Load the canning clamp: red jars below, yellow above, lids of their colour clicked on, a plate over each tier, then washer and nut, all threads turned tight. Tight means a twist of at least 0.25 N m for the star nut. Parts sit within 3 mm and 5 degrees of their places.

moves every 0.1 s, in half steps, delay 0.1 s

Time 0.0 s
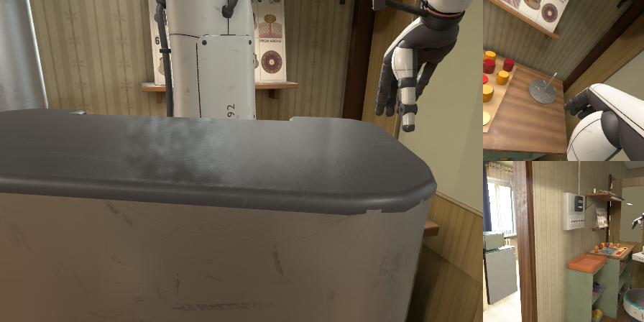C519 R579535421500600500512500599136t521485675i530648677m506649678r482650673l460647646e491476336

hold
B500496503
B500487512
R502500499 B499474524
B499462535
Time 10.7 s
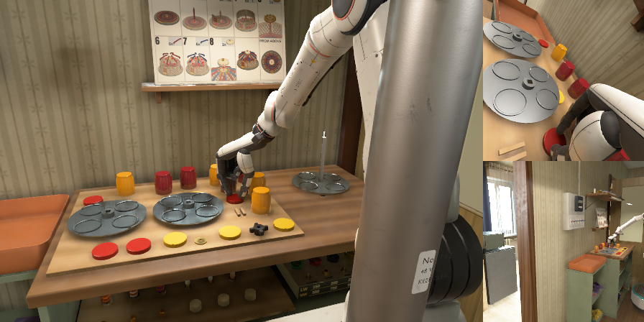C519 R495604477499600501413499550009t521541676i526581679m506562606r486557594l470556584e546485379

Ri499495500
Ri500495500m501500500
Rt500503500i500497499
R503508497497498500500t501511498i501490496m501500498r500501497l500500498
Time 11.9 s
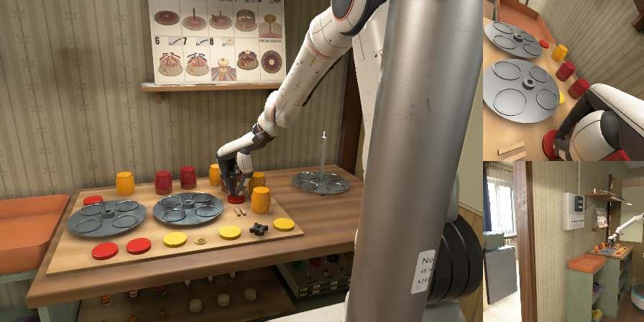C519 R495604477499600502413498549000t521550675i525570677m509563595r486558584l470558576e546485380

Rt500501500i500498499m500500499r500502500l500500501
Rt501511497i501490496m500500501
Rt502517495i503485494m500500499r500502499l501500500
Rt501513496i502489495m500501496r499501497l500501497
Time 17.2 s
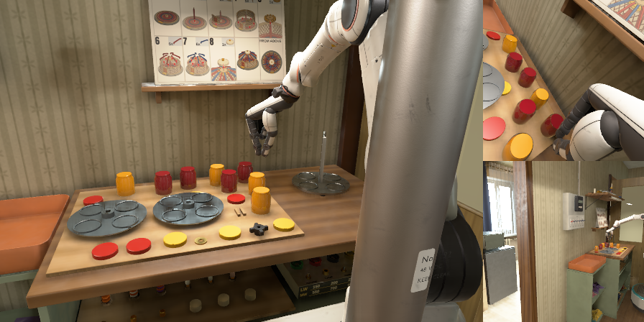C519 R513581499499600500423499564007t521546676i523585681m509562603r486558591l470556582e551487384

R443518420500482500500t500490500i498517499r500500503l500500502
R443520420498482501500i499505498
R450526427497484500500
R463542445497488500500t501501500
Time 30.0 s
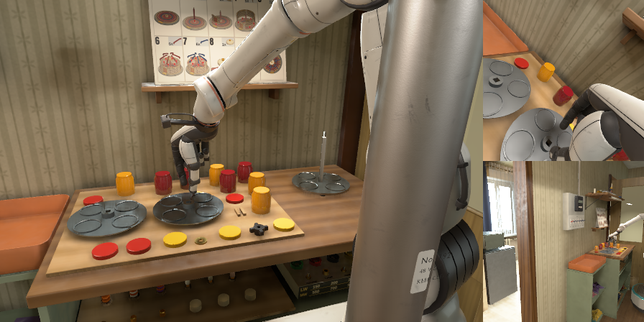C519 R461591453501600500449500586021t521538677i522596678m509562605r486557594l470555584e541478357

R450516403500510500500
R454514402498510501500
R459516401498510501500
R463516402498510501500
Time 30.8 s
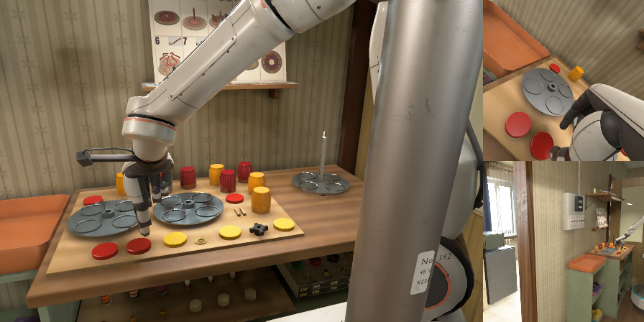C519 R444597414501600501461499592021t521538677i522596678m509562605r486557594l470555584e539478348

R500502494
hold
hold
hold
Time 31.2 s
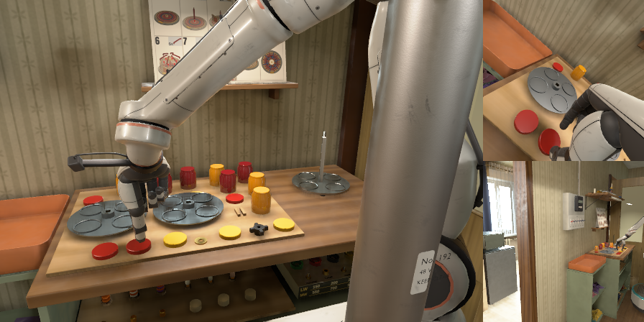C519 R443598413501600500461500592021t521538677i522596678m509562605r486557594l470555584e539478349

R502498499
R502508499
R501524502500500503500
R501534502
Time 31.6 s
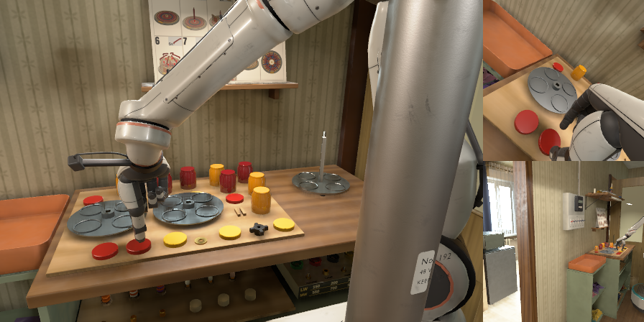C519 R443599413501600500461501592021t521538677i522596678m509562605r486557594l470555584e538478349

R501530502498502501500
R501518502
R503506500
hold
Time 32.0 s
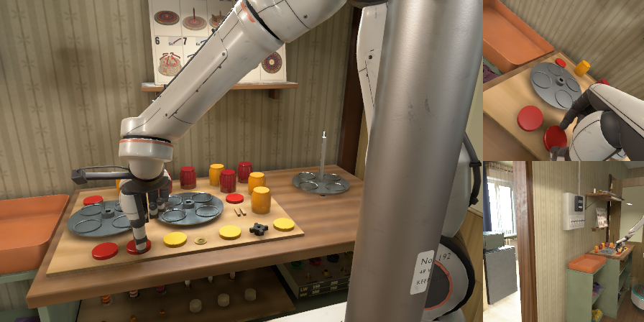C519 R443605413500600499462501593020t521538677i522596678m509562605r486557594l470555584e535479350

Ri499500500
Ri499499500
hold
Rt501504500i500498500
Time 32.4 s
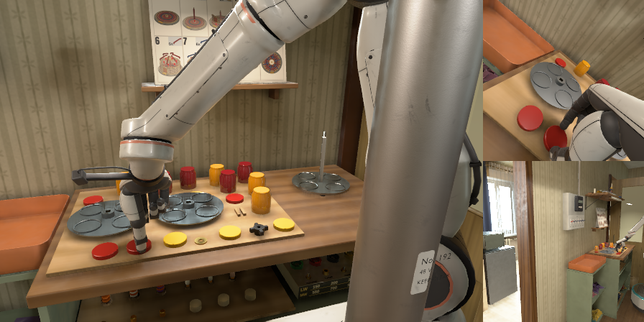C519 R443605413500600499462501593020t521538677i521596678m509562605r486557594l470555584e535479350

Rt500506500i500495500
hold
Rt500506500i500494500
Rt500506500i501493500
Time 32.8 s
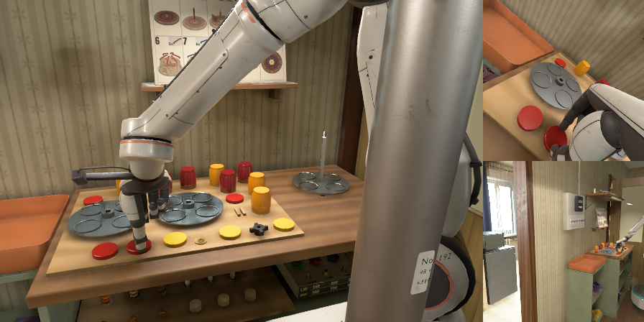C519 R443605413500600499462501593015t521542677i521593679m509562605r486557594l470555584e536478350

Rt500506500i501493500
Rt501503499i501495499
Rt501510497i502489497m500500498r500500498l500500499
Rt502517495i503483495m500499495r500500496l501500496
Rt502522493i503478493r500500496
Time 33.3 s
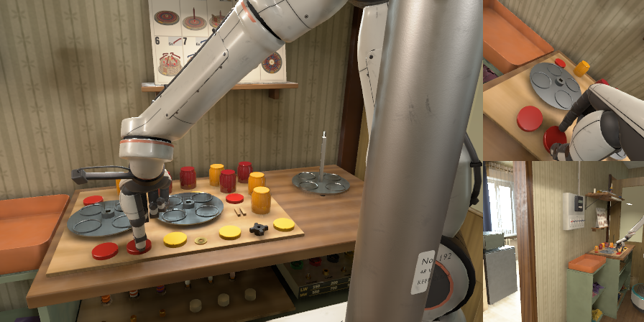C519 R443605413500600499462501593013t521543677i522591679m509562604r486557593l470555584e536478350

Rm500500495r500500496l501501496
Rm500500495r500500496l501501496
R503502500r500500496
Rm500500496r500501496l500501497
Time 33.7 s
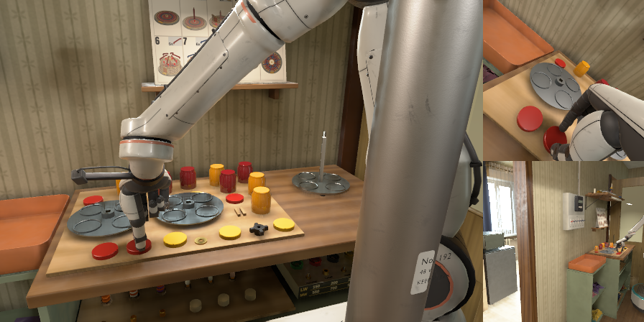C519 R443605413500600500462500593013t521543677i521591679m509562597r486557587l470556578e536479350

Rm500500496r500501496l500501497
hold
R503500500m500500496r499501496l500501497
R502496499
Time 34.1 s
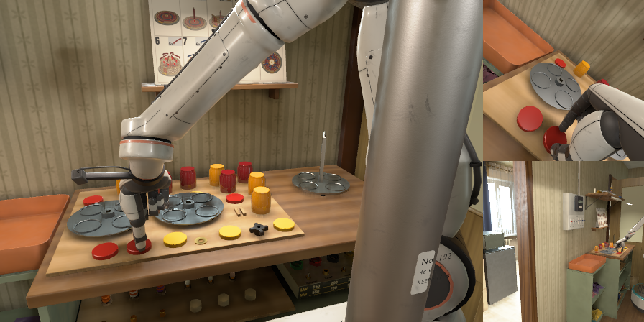C519 R443605413500600500462500593013t521543677i521591679m510562593r486557583l470558575e536479350

R503492500m500501497r499502498l500501498
R507478508500498500500t502516495i503484495m500502498r500502498l500501499
R511464519t501512497i502488497
R523460544500494500500r500502499
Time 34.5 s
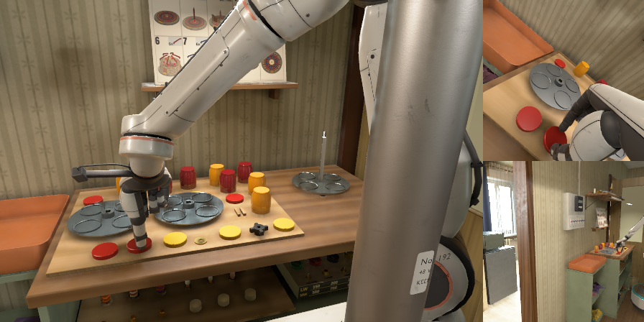C519 R444602414500600499461501592014t521542677i522591679m510564589r486559580l469559572e538478350

R536464569500490500500
R547468587498488501500t501513497
R549472593500488500500t502515496i502486496
R549476593501488502500t501517495i502484495
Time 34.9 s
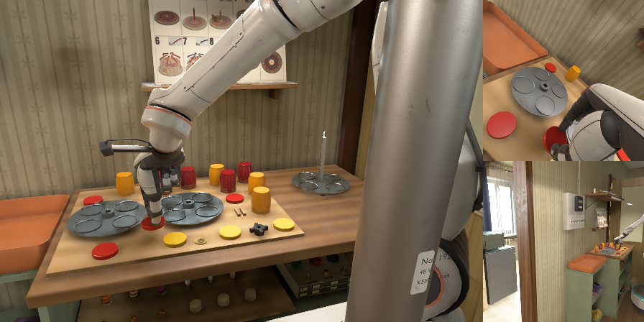C519 R451594430500600498455502589014t521542677i522591679m510564589r486561579l469559572e543477351

R549476593501488502500t502519495i503482495
R552476596502488499500t502521494i503480494
R550476594502488499500t502522493i503478493
R550478594503488500500
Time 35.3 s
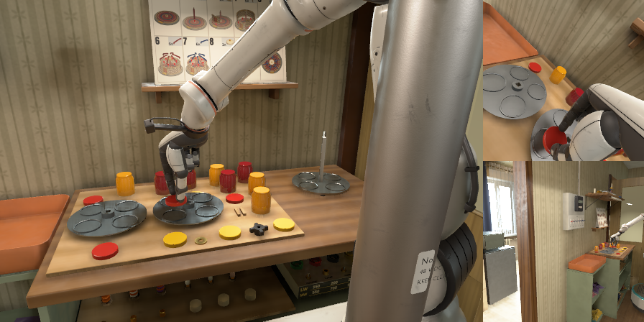C519 R461589451500600498446502584014t521542677i522591679m510564589r486561579l469559572e543478357

R549478593503488500500
R550476594503488500500
R549476593503488500500
R550476594503488500500
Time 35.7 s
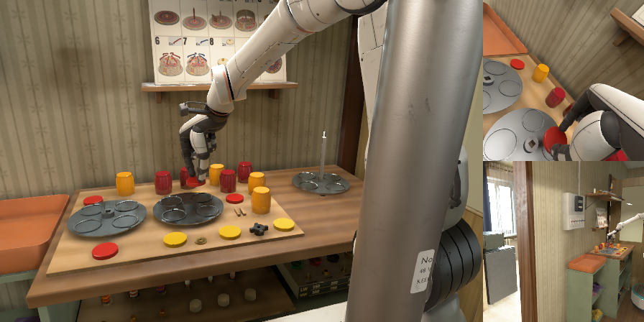C519 R471585471499600499439501579014t520542677i521591679m510564589r486561579l469559572e542481367

R549478593500488500500
R548478588500488500500
R545478582503488500500
R534482560503492500500
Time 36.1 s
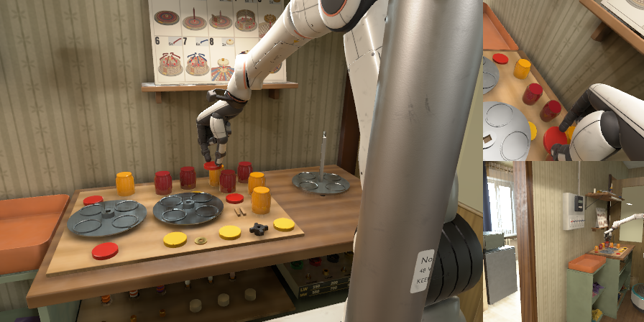C519 R481580492499600498432501573014t520542677i521591679m510564589r486561579l469559572e542486381

R523488538503496500500
R510494518
R504498505
R500498497500500500500t503520495i503481494
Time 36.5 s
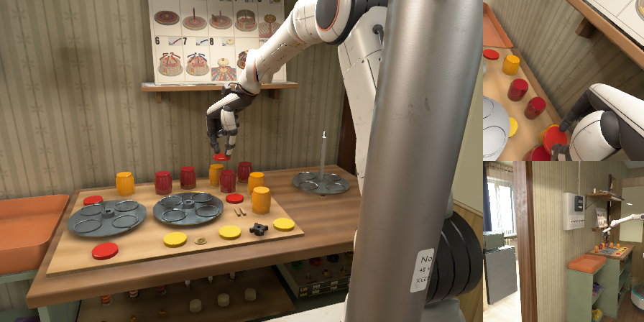C519 R485578499499600499429500571014t520542677i521591679m510564589r486561579l469559572e542488384

Rt502514497i502487497
R502498499t502512497i502489497
R503500497
R511510488
R520522477
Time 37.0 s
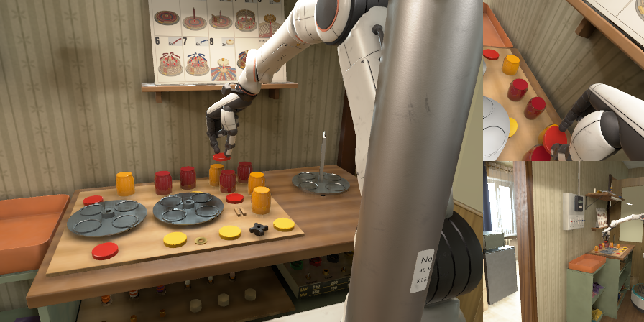C519 R485578499499600499429500571014t521542677i522591679m510564589r486561579l469559572e542488384

R525532473503500500500
R521538476
R514538485
R506530495
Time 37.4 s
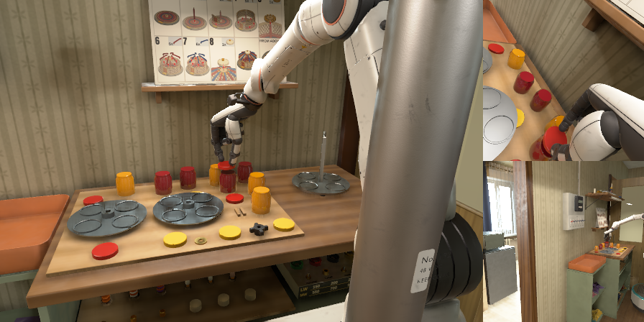C519 R489585495499600500429499571014t521542677i522591679m510564589r486561579l469559572e544486381

R502522499
R500518497
R500524497t502514497i502487497
R502530496t502517496i502485496
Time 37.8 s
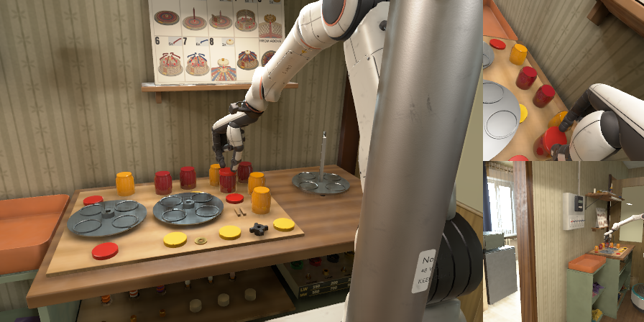C519 R490589494499600501429499571015t520542677i522591679m510564589r486561579l469559572e543487382

R502530496t502519495i502483495
Rt502521495i502482495
Rt503522494i503480494
Rt503523494i503479494
hold
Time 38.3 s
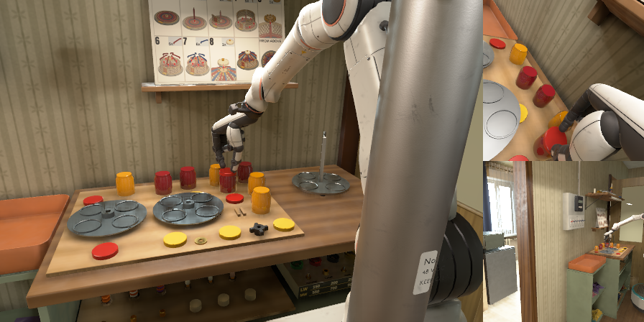C519 R490589494499600501429499571014t520542677i521590679m510564589r486561579l469559572e543487382

R503516497
R503506497
R502498499
R503488497
R503474495
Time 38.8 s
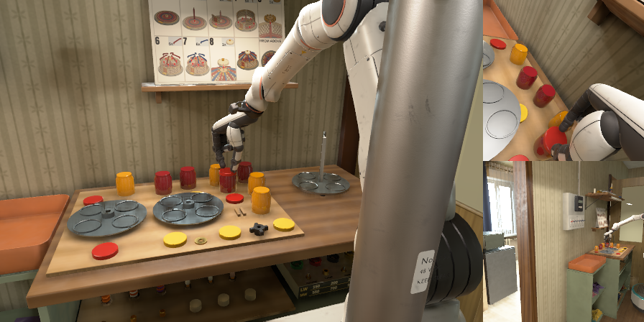C519 R490589494499600500429500571014t520543677i521591679m510564589r486561579l469559572e544487382

R506456492500498500500t503520494i503480494
R514436485500496500500t503522493i504478493
R524424479500494500500
R534420473500492500500t502520494i503480494
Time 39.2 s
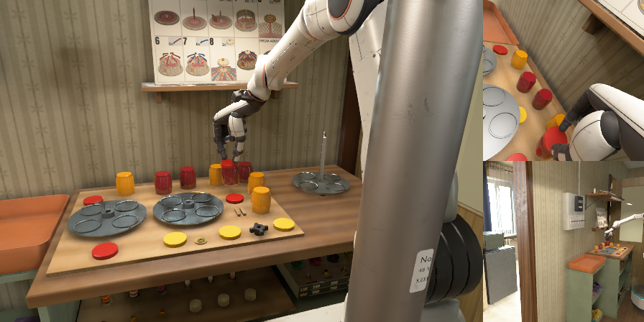C519 R492577492499600500427499569014t520543677i522591679m510564589r486561579l469559572e546484376

R543434468499488498500t503522494i503478493
R561460460497484500500
R575482456497480500500
R589494459497478500500
